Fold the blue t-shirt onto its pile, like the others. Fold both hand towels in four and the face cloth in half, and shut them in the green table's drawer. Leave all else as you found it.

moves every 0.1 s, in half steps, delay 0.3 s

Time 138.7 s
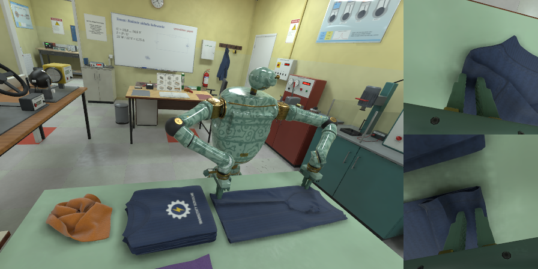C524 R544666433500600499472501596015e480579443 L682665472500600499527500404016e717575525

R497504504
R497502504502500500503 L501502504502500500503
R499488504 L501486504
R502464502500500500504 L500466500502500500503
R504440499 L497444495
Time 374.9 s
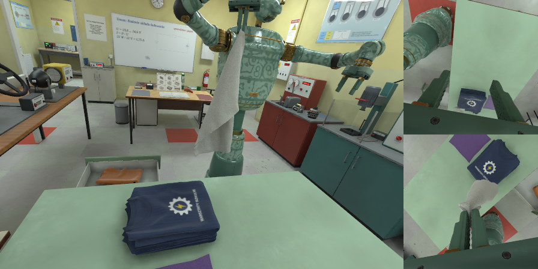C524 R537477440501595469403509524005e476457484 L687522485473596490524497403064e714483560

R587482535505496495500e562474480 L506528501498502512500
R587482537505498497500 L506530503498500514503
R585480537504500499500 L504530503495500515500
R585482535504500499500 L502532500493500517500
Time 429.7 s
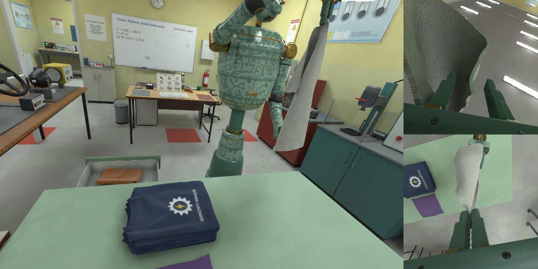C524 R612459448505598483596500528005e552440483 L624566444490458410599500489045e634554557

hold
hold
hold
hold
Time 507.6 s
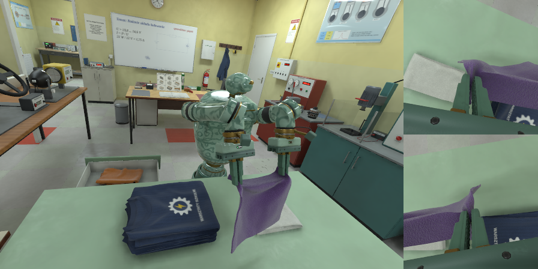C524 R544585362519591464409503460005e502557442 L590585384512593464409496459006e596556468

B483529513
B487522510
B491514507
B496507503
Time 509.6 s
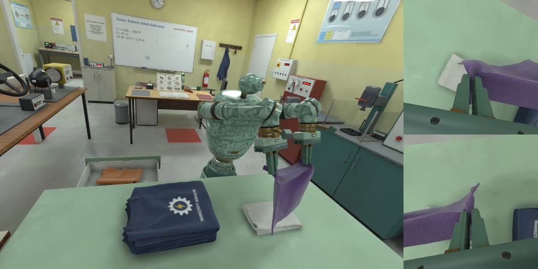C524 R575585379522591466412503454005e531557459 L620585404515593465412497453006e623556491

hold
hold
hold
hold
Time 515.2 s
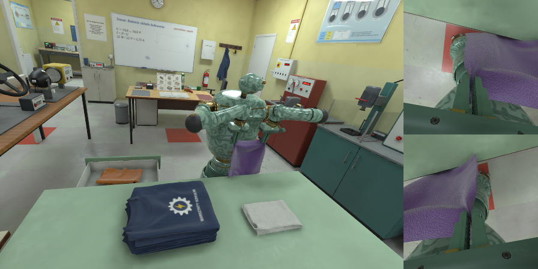C524 R564616493500599511404503473005e502576455 L613615507493599512404496472006e688562513

R500498500
hold
hold
L500500502
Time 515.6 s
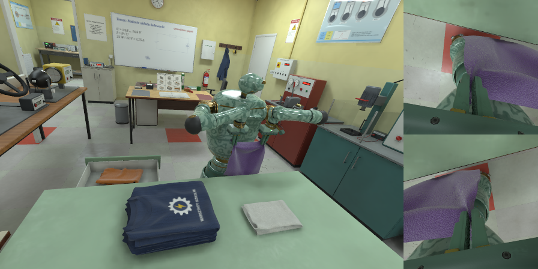C524 R564618493500599511404503473005e502578455 L613617507493599512404496472006e688563512

R502498500
hold
hold
hold
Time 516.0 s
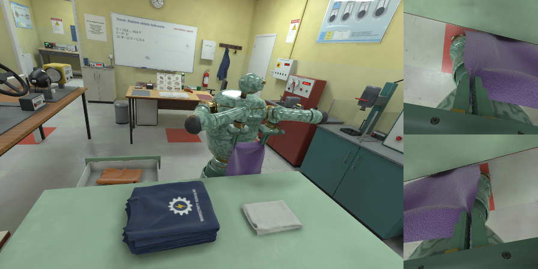C524 R565618493500599511404503473005e502578455 L613617507493599512404496472006e688563512

hold
hold
hold
hold
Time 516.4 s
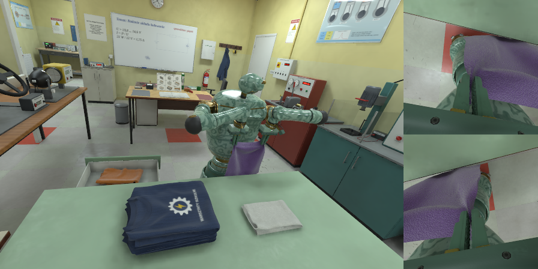C524 R565618493500599511404503473005e502578455 L613617507493599512404496472006e689563512

hold
hold
hold
R502506490 L504504490
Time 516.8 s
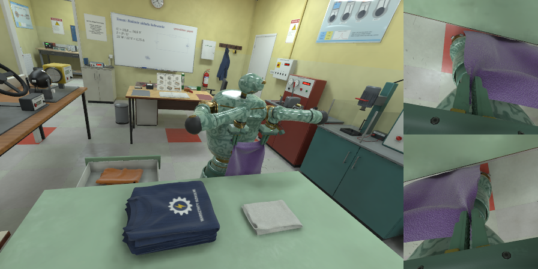C524 R565618493500599511404503473005e502578455 L613617507493599512404496472006e689563512

R506512479498500500500 L506512479
R510520465496500499500 L510520465498500500500
R512524455496500497500 L513524458496500497500
R514526452496500497500 L514526452494500497500
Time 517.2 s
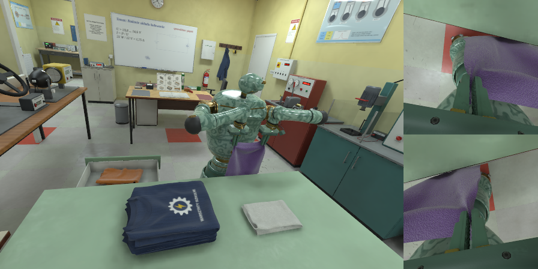C524 R565619491500599511404503473005e502578455 L614618505493599512404496472006e689564512

R514526452496500499500 L513526449
R515526450494500499500 L515528450494500499500
R515526450492500497500 L515528450492500499500
R513526449492502497500 L514526452492500499500
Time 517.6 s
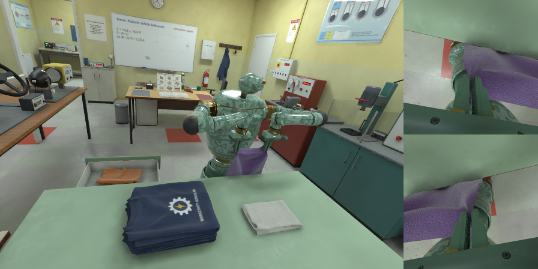C524 R568624482501600509404503473005e500580456 L616623496494599510404497473006e689566512

R513526449492502499500 L512526451492500497500
R515526450492500499500 L513526449490500496500
R517524450490500496500 L515526450492500499500
R515524450490500496500 L515524450492500499500
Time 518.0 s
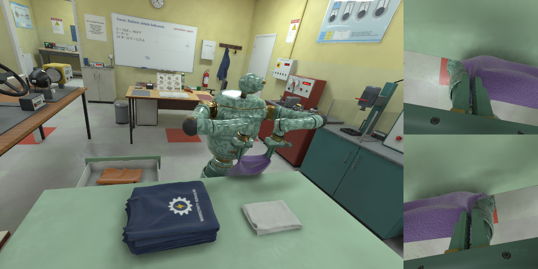C524 R571630471502600504404503473005e499581456 L619629485495600506404496473006e688568511

R515522450492500499500 L515522450492500499500
R515522448492500499500 L515522450492500497500
R515522448492502497500 L515522448492500497500
R515522448492500497500 L515522448492500499500
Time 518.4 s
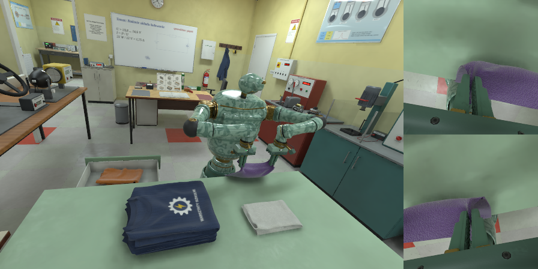C524 R574636460504600499404503473005e500583456 L622635474496600501404497473006e687571509

R513520449494500497500 L515520448492500499500
R515518448494500499500 L515520448492500499500
R515518448492500499500 L513520449492500499500
R515518448492500497500 L515518448494500499500
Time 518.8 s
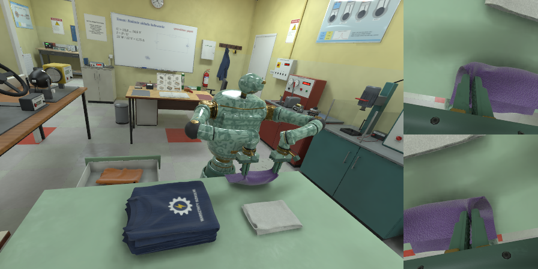C524 R577641449505600494404503472005e502585455 L626640463497600496404496473006e685573507

R515518448492502497500 L515518448494500497500
R515518448 L515518448492500497500
R515516448494500499500 L515518448492498499500
R515516448492500497500 L515516448494498499500
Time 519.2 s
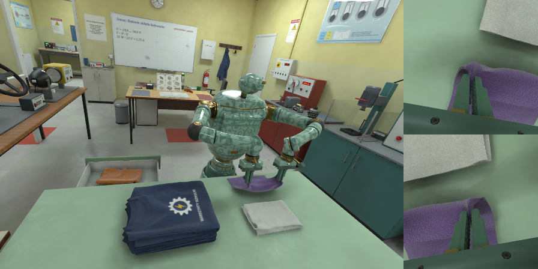C524 R580645438506599490404503473005e506586455 L629644451498600492404496473006e683576504

R515514450492500497500 L515514450494500499500
R511512457 L511512457
R509506469496500499500 L509506469496500499500
R505502485 L505502485
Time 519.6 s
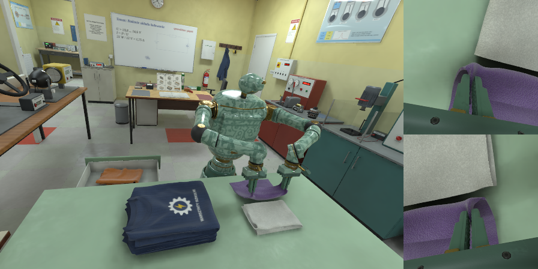C524 R584649425508599486404503473005e512589455 L632649439500599488404497473006e677579500

L501500496
L498500502498500500500
L500498502
hold
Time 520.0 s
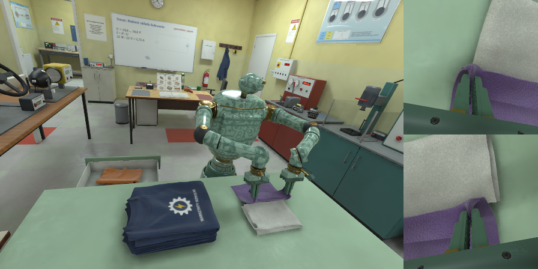C524 R585650421508598484404503473005e514590455 L634650434500599486404496473006e675580499

hold
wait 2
R498504510498500500500 L496504510498500500500
R495510519496500499500 L492510521
R490514533496500499500e477518502 L490514535496500497500
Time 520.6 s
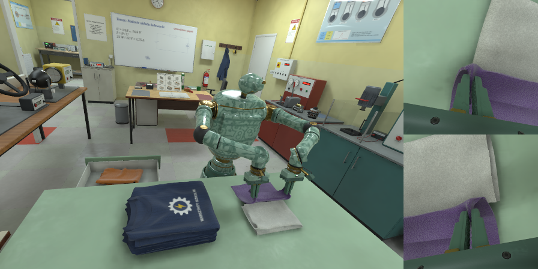C524 R585650421508598484404503473005e514590455 L634650434500599486404496473006e676580499

R487514542494500497500 L489514543494500497500
R486514548 L486512546494500499500
R486510548496500499500 L486510548496500499500
R485508550 L487508551496500499500e516494513
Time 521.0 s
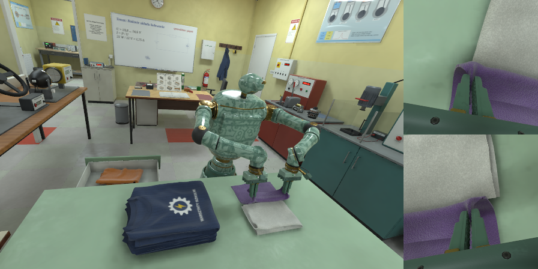C524 R584652424508598482404503473005e511591455 L632652438501599484404497473006e678581501

R486506548496500499500 L486506548
R489504541 L489502541498500500500
R493502531 L491502531
R495500515 L495500517
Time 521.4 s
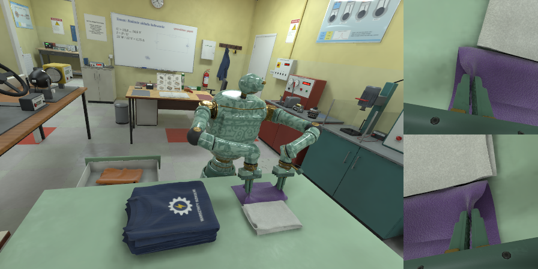C524 R581655435509597479404503472005e505594456 L630654448502598480404496473006e682581504

R497500506500502500500 L499500506500500500500
hold
hold
hold
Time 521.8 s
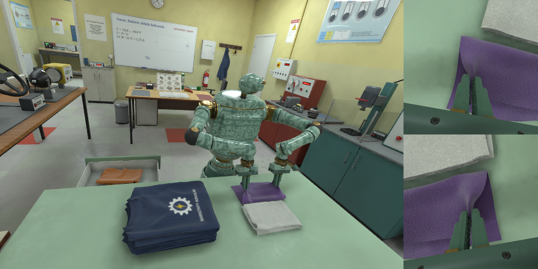C524 R579655441510597478404504472005e502594456 L628655455502598479404496473006e684581505

L500498502
R499498504 L497498506
R497500508498500500500 L496498510498500500500
R492502511494500499500 L493502515494500497500
R489504514492500499500 L490504523492500497500
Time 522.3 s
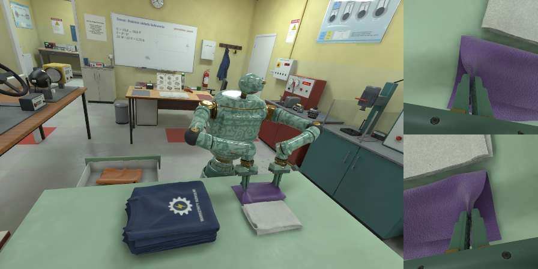C524 R579655441510597478404504473005e502595456 L628655455502598479404496473006e684581506

R489508518492500499500 L488506524492500499500
R491510517492500499500 L490508523492500499500
R493512515492500499500 L492512521492500497500
R494514513492500499500 L493514517492500497500
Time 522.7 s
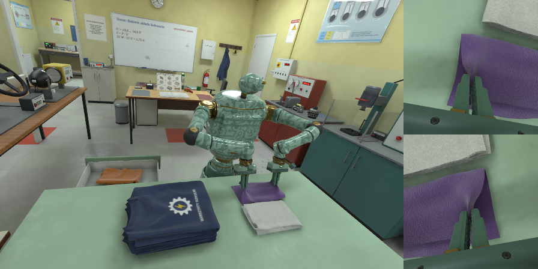C524 R578656443511596474404503473005e501595457 L626655458503597476404497473006e685581506

R496518511492500497500 L494516513492500499500
R496522510490500496500 L496520511492500499500
R496522510492500499500e500506502 L498522510492500497500
R499518506494500499500e504494499 L499520506492500497500
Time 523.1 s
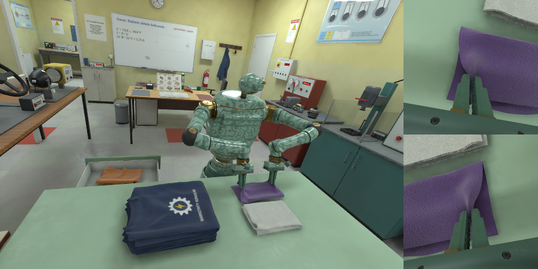C524 R576659446512594468404503473005e499597458 L625658462505595470404497473006e685583506

R501512504496500499500e505492497 L499512504
hold
hold
hold
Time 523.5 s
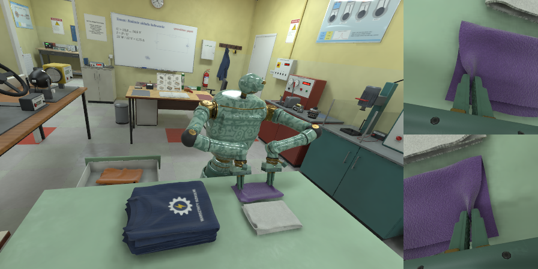C524 R576663448513592464404503473005e499598458 L624662464507593465404497473006e684586506

hold
hold
hold
L502500500
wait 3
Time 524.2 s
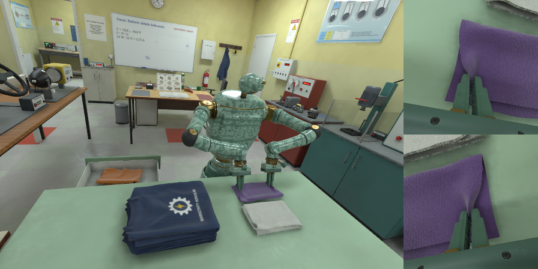C524 R576664448513592463404503473005e499598458 L624663464507593465404497473006e684586506

R496498499500500500504 L502498502500500500503
R492498499500500500511 L506498503500500500510
R492498499 L508498503
R492500499498500500508 L508498503500500500509
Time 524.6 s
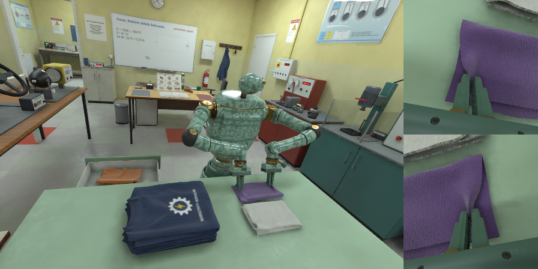C524 R576664448513592463404503473005e499598458 L624663464507593465404497473007e684586506

R492500499 L508498503
R492500499500500500509 L508498503500500500508
R492498499 L508498503
R494498499 L506500501
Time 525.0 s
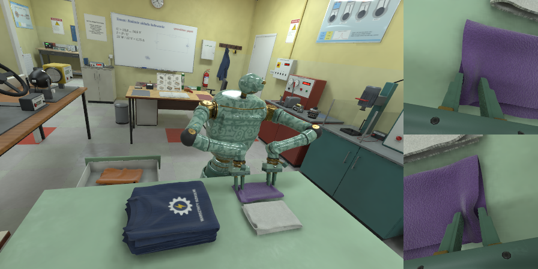C524 R574664448513592463404503472024e498597458 L626663465507593465404497473025e686586507

R496498499 L504500501
hold
hold
hold
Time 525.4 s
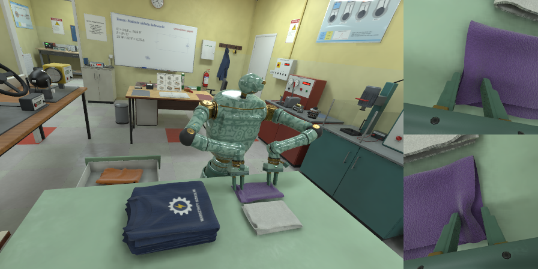C524 R573664447513592463404503472033e496597459 L628663465507593465404497473033e687586508

R498490502502500500500 L500490502
R496482501504500501500 L502480502504500501503
R496470499506500501500 L504470503506500503500
R496462497508500501506 L506462501508500503503
R498458498508500501500 L506460499508500501500
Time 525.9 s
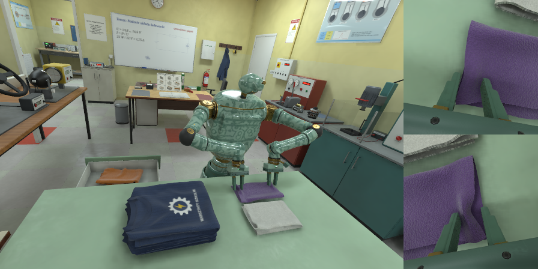C524 R573663447513592464404503472033e496597459 L628662465507593465404497473033e687585508

R499458496508500503504 L505458497508500501504
R499460494508500503500 L505460495508500501500
R499460492508500501500 L505460493508500503500
R499468492506500501500 L505468493508500501500
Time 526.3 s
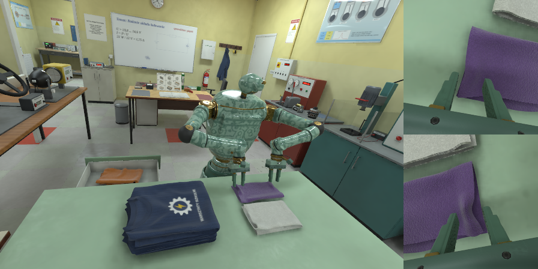C524 R572655447513594469404504473043e494591458 L629654465505595470404497473043e689580510

R499476494504500501500 L503476494
R500488498 L500488498502500500500
R500494500 L500496500500500502503
R500498500 L500498500
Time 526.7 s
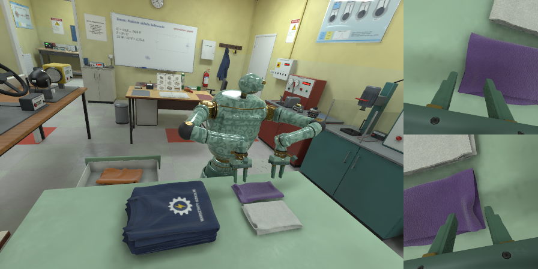C524 R572648445511596473404504473043e494588458 L630647463504597475404496473043e690576511

L500498500500500500500
hold
hold
hold
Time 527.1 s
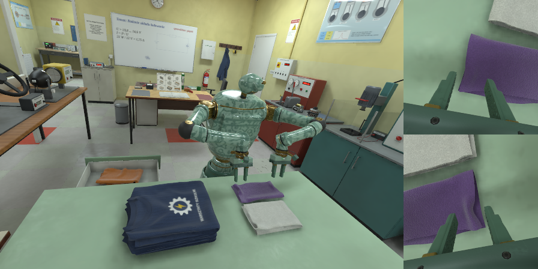C524 R572647444511596474404504473043e494587458 L630646463503597475404496473046e690576511

R504502487504500501503 L500504500502500500500
R508504467506500499505 L500508500504500501500
R513506447509498497500 L500514500506500503500
R515506434511498496500 L500516500506500503500
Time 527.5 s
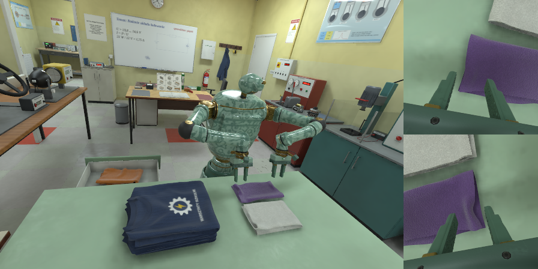C524 R572647444511596474404504473044e494587458 L630646463503597476404496473046e690576511

R518506428511498494500 L500516498508500503500
R519508426511500494504 L500518500507500505500
R519508426511500496500 L500518500507500505500e498506498
R519508426511498496500 L502518500507500505500
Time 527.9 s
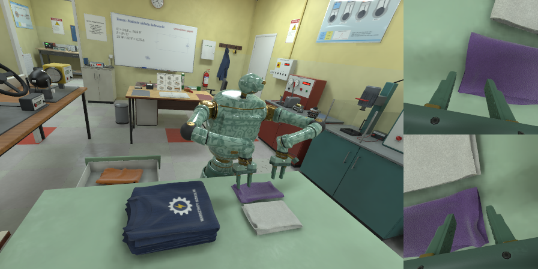C524 R575648432513597481404507472048e497588457 L630649463501598480404496473046e689577510

R519506426511498494500 L500516498508500503500
R518506428511500494503 L500516500508502503500
R514506442507500495500 L500512500506502503500
R509504459505500497500 L500510500504500503500
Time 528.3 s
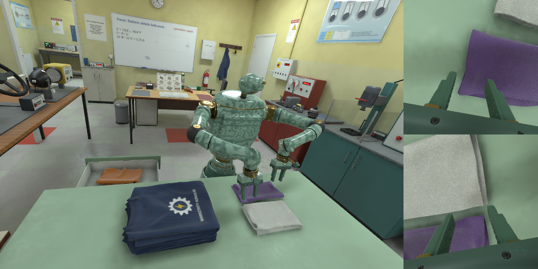C524 R579650416516598490405513473052e505590455 L630653462498599485404494472046e689579510

R506500479
hold
hold
hold
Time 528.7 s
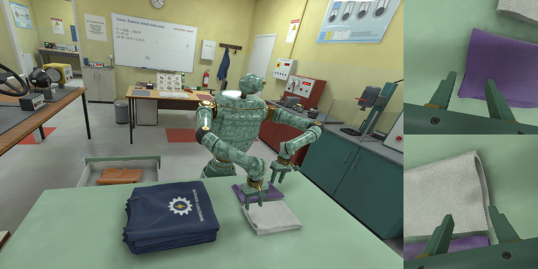C524 R581652405519598497405517473055e516591454 L630655462496599489404493473046e688581509

R498506500 L500504502
R498514500 L500510502502500502500
R498524502 L498516502
R496528501502498500500 L498520502500500502500
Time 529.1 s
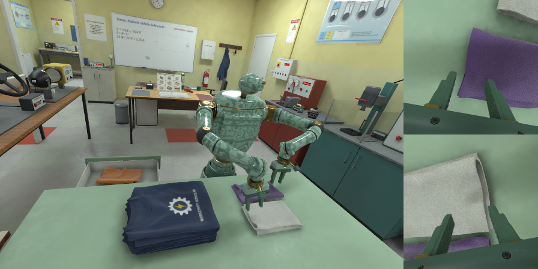C524 R582652405519598496405517473055e518591454 L630655462496599489404493473046e688581509

R496530499 L496522501500500502500
R498532500 L498524502500500502500
R498532502 L496522501500500502500
R496530501 L495522503499500504500
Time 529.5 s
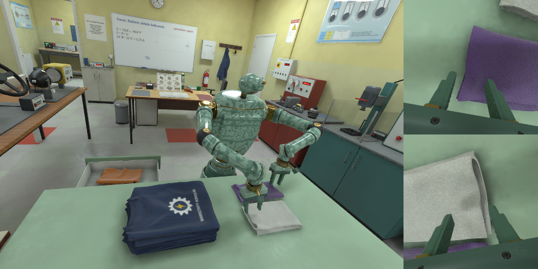C524 R581657404519598497405517473055e518593455 L630659462494599490404492473046e688584509

R496526501 L497518504
R498518500502500500500 L500512502
hold
hold
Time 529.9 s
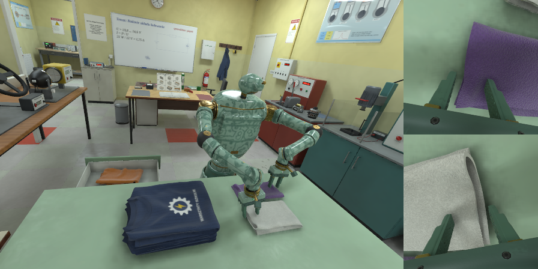C524 R580664404519598497405517473055e519597456 L629664462492599490404490473046e688587509

hold
R500504502500500500493 L498504500502500502494
R502504502500500498487 L496502499502500502489
R504504501501502496500 L494504499500502502500
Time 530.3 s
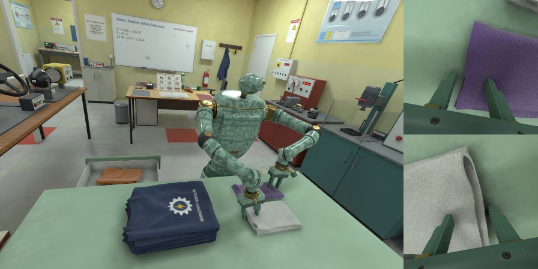C524 R580665404519598498405518473055e520598456 L629665462492599490404489473046e688588510

R504504501501500496492 L494502499500500502494
R504504503501500496500 L496502501499500504500
R502504502501500496494 L496504499499500504495
R504504503 L494504499499500504500
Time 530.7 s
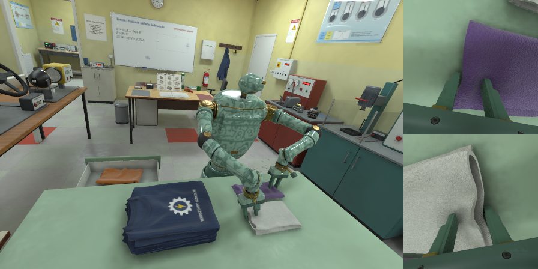C524 R581665405522598499406521473035e520598456 L628665462490599490404487473029e688589510

R504506501502500498493 L494504499500500502494
R506506501503500496500 L496504499500500502500
R504506503501500496493 L496504499499500504495
R504506503501500496500 L494504499
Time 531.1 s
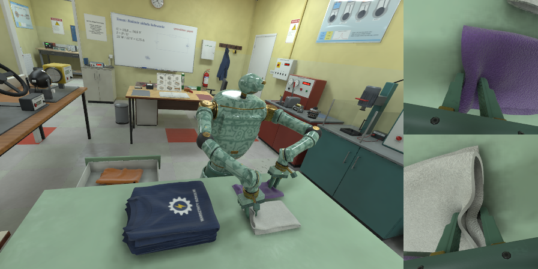C524 R582665405525597499407523473023e519599456 L627665462487599489405484473019e689590510

R504508503501500496491 L496504499499500504495
R504508503503500496491 L496504499
R504508503503500496500 L496504499499500504494
R506508503 L494504499499500504494
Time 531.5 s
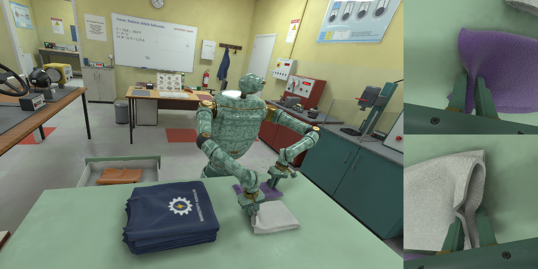C524 R583665405528596500407527474015e518600456 L626665462485598488405482473012e689590511

R506508503501500496493 L494504499
R506508503501500496500 L494504499499500504500
R506510503503500496494 L494504499
R506510503502498498494
